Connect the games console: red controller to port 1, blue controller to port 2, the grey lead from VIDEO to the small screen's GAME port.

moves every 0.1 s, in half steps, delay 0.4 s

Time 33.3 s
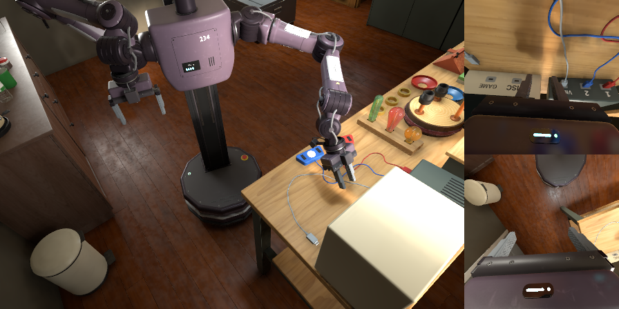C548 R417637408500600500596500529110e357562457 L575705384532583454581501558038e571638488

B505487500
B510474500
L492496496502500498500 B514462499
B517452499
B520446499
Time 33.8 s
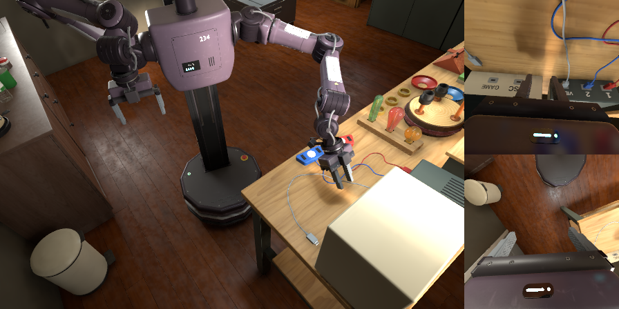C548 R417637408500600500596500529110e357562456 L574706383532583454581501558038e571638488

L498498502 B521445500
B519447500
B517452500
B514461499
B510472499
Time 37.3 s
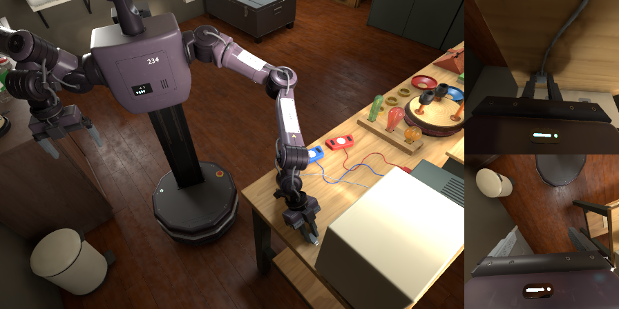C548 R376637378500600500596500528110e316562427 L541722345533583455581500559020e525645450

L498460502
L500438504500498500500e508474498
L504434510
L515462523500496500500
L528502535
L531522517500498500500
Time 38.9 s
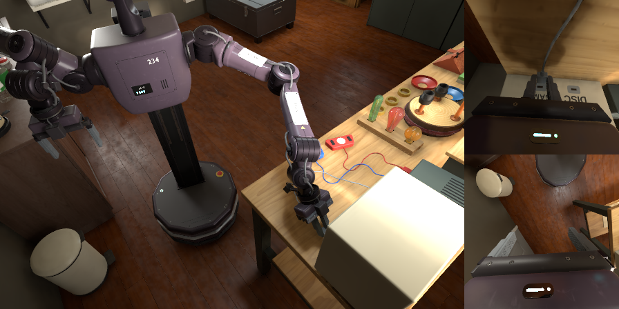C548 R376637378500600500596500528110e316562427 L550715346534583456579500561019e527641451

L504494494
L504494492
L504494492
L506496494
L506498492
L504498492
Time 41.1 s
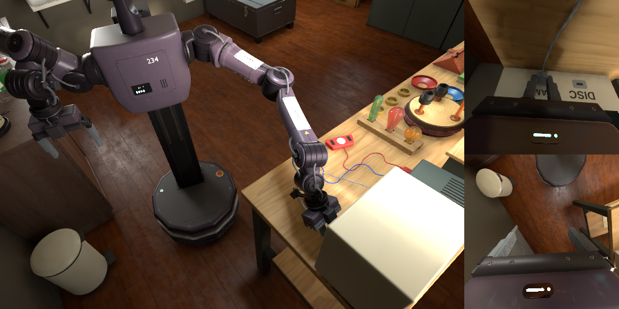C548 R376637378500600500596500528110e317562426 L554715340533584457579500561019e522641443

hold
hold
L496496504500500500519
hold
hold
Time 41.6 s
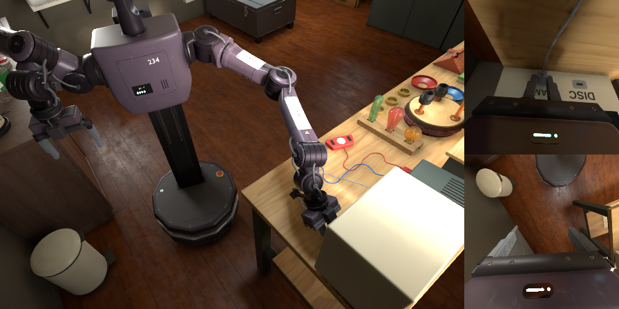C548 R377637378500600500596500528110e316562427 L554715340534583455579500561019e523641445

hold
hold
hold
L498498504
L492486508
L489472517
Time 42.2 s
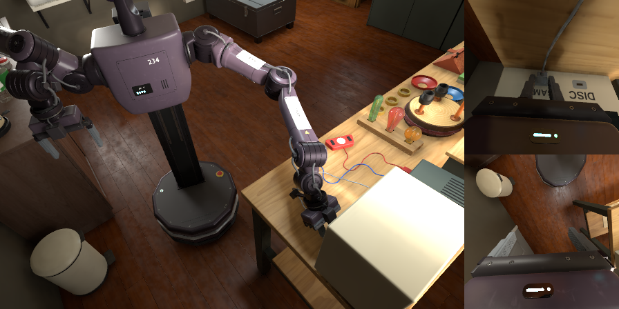C548 R377637378500600500596500528110e316562427 L554715340534583455579500561034e524641446

L481456525
L476448533e521478527
L470440539
L468436542
L470444539
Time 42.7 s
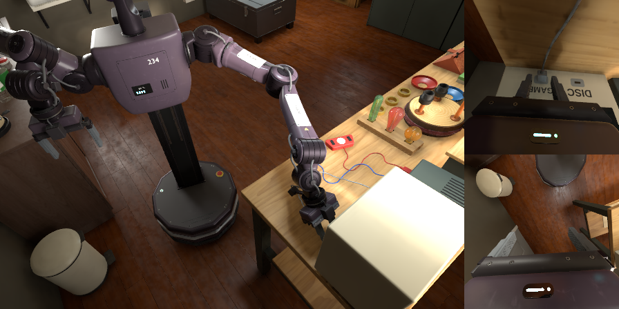C548 R377637378500600500596500528110e316562427 L553712342534583455579500561038e525640448

L474452535
L479464527
L485474519
L490486510
hold
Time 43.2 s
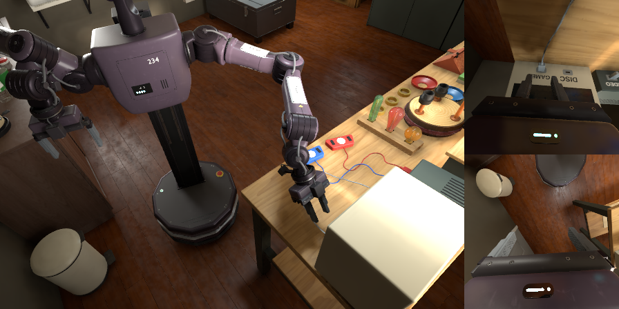C548 R376637378500600500596500528110e316562427 L545696352534583455579500561038e531635458

hold
hold
hold
hold
hold
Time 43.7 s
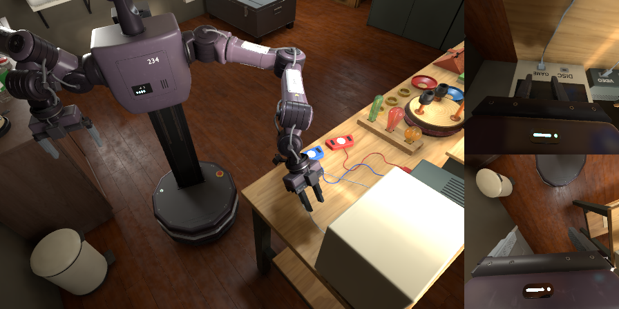C548 R377637378500600500596500528110e316562427 L542691356534583455579500561038e533633461

hold
hold
hold
hold
hold
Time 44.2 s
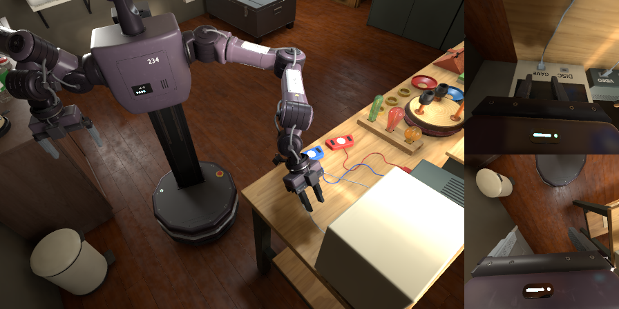C548 R377637378500600500596500528110e316562427 L542691356534583455579500561038e533633460

hold
hold
hold
hold
hold
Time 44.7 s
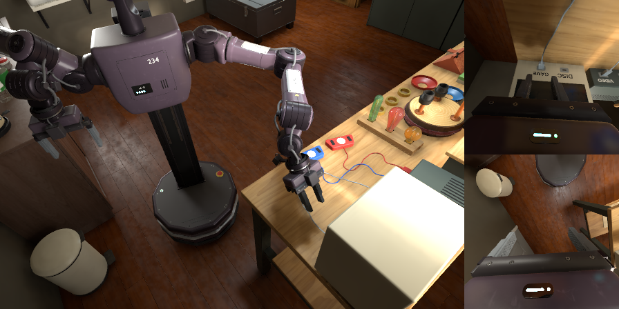C548 R377637378500600500596500528110e316562427 L542691356534583455579500561038e533633460

done
